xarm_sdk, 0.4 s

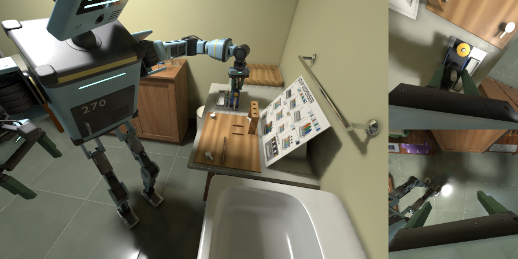R 363 -274 296, 10 12 -99, 75 -66 -1, 110. L 297 689 136, -1 0 -100, -72 -69 1, 41. Base. Camera 823 -210 657, -54 54 -64, 72 70 -1
right.set_servo_cartesian([363.0, -273.7, 295.7, -179.6, -9.1, 48.8])
right.set_gripper_position(850)
left.set_servo_cartesian([297.0, 689.2, 136.3, 179.7, 0.3, -46.1])
left.set_gripper_position(317)
base.move(0.0, 0.0, 0.0)

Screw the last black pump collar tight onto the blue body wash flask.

right.set_servo_cartesian([363.2, -273.4, 296.0, -179.7, -9.1, 48.8])
left.set_servo_cartesian([297.2, 688.5, 136.3, 180.0, 0.5, -8.9])
left.set_gripper_position(232)
base.move(0.1, 0.1, 0.0)
